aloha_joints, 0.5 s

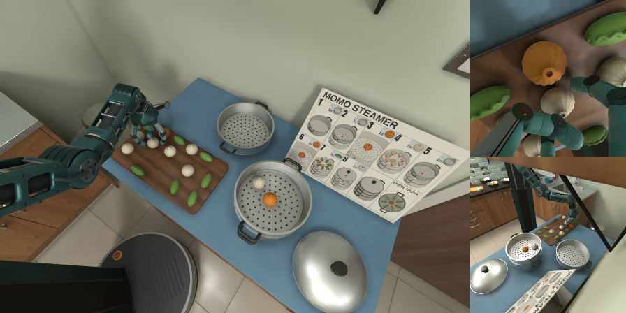R joints -54 33 55 8 -64 162, 365 398 27, -8 -23 -97, -33 -91 24, 57, tips 0 29 106, 35 20 152, -35 20 152. Torso joints 741. Base. Camera 437 -174 739, 23 44 -87, 90 -44 1
[-0.941, 0.584, 0.960, 0.138, -1.110, 2.826, 0.39, 0.000, 0.029, 0.106, 0.035, 0.020, 0.152, -0.035, 0.020, 0.152, 0.741, 0.000, 0.000, 0.000]

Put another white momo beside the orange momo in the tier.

[-0.941, 0.583, 0.960, 0.138, -1.110, 2.826, 0.22, 0.000, 0.029, 0.106, 0.025, 0.015, 0.153, -0.025, 0.015, 0.153, 0.741, 0.000, 0.000, 0.001]
